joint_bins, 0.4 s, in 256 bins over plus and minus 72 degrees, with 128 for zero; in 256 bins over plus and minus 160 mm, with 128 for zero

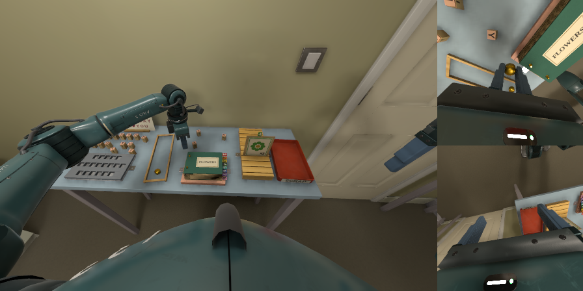R joints 58 89 -27 125 -72 115 -140, 293 -381 1147, 0 0 -100, 0 100 0, 110. L joints 72 31 -73 81 -106 95 159, 529 168 942, -1 1 -100, -92 -38 1, 22. Torso joints 441. Base. Head 3 46. Camera 110 4 1370, 70 3 -72, 5 -100 0

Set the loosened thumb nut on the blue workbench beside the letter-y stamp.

128 128 128 128 128 128 128 255 130 122 128 100 126 122 114 30 128 128 128 128 128 128
